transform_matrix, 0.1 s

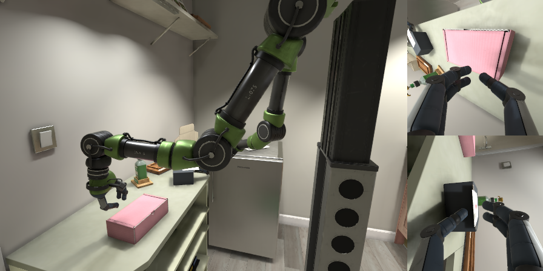R 494 -324 78, 72 69 -8, 6 5 100, 26, tips 0 -22 145, 12 21 147, -12 21 147. L 611 228 140, 1 -57 -82, 11 81 -57, 14, tips 0 16 146, 12 -15 146, -12 -15 147. Base. Camera 106 833 540, 29 -93 -23, -95 -30 0
right matrix: -0.696 0.059 0.716 0.494 0.718 0.055 0.694 -0.324 0.001 0.997 -0.080 0.078; gripper: 0.026; thumb: 0.000 -0.022 0.145; index: 0.012 0.021 0.147; middle: -0.012 0.021 0.147
left matrix: -0.994 0.113 0.007 0.611 0.089 0.814 -0.573 0.228 -0.070 -0.569 -0.819 0.140; gripper: 0.014; thumb: 0.000 0.016 0.146; index: 0.012 -0.015 0.146; middle: -0.012 -0.015 0.147
base: 0.000 0.000 0.000

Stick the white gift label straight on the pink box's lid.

right matrix: -0.698 0.064 0.713 0.504 0.716 0.061 0.696 -0.313 0.001 0.996 -0.089 0.077; thumb: 0.000 -0.023 0.146; middle: -0.012 0.022 0.147
left matrix: -0.994 0.112 0.006 0.611 0.088 0.813 -0.576 0.229 -0.070 -0.572 -0.818 0.140; index: 0.012 -0.015 0.147
